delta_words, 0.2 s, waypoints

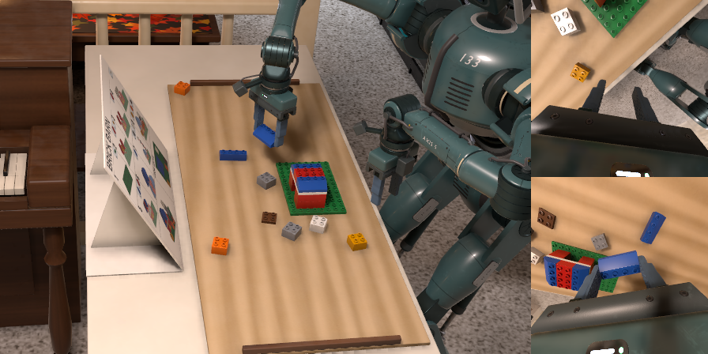R 103 1073 1636, -1 100 0, -63 0 77, 63. L 355 1092 1463, 1 100 0, 74 0 68, 48. Base. Camera 1189, 5 59 81, 100 -9 0

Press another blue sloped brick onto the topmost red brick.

R right 30 up 5 near 33 ccw 19 close 10 L right 6 down 10 near 2 ccw 1 B500500500
